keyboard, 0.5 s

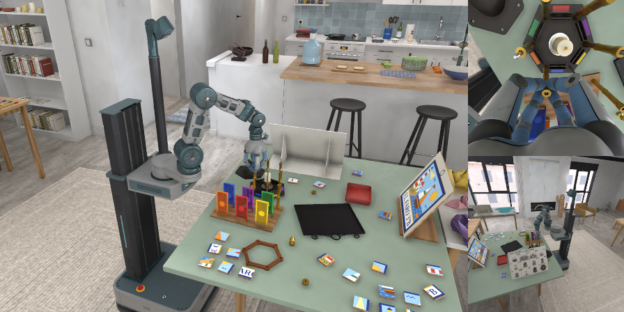R 102 852 1545, 0 100 -1, 16 -1 -99, 9, tips 0 -13 157, 14 0 157, 0 15 157, -14 0 157. Base. Camera 1801, 0 45 89, 100 0 0

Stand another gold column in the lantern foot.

> f11 x2 thumb 0 -15 8 index 23 0 13 middle 0 23 13 ring -23 0 13
